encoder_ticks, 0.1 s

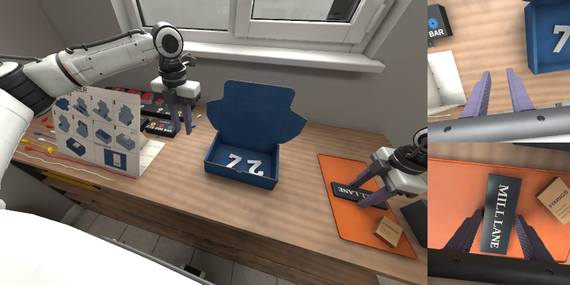R joints 74 55 -79 81 -99 86 -64, 517 -368 798, 0 0 -100, -100 0 0, 63. L joints 94 47 -83 94 93 -100 48, 488 250 942, 0 0 -100, 0 -100 0, 30. Torso joints 306. Base. Camera 147 26 1276, 67 22 -71, 32 -95 0
2889,2669,1147,2972,924,3029,1321,63,3116,2583,1108,3120,3111,908,2590,30,306,0,0,2048

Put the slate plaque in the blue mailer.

2889,2669,1147,2973,924,3029,1321,61,3116,2583,1108,3121,3111,908,2590,30,306,0,0,2048
